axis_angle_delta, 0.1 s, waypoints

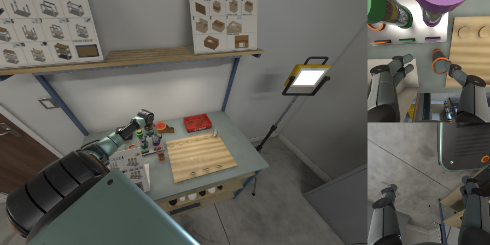R 74 -277 641, 14 -4 -99, 5 100 -4, 126, tips 0 -75 146, 12 74 147, -12 74 147. L 425 526 1018, 0 1 -100, 72 -69 0, 63, tips 0 41 145, 12 -39 146, -12 -39 147. Base. Head 35 43. Camera 118 49 1700, 60 42 -69, 57 -82 0

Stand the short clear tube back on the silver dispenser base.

right position: 0.1 0.0 0.0; rotation: -0.82 0.56 -0.10 0.5; index: 0.0 0.0 0.0
left position: 0.1 -0.3 -0.2; rotation: -0.03 0.03 -1.00 1.0; gripper: 6.2; thumb: 0.0 -0.1 0.0; index: 0.0 0.0 0.0; middle: 0.0 0.0 0.0
base: 0.1 0.0 0.0
head: -0.1 0.0
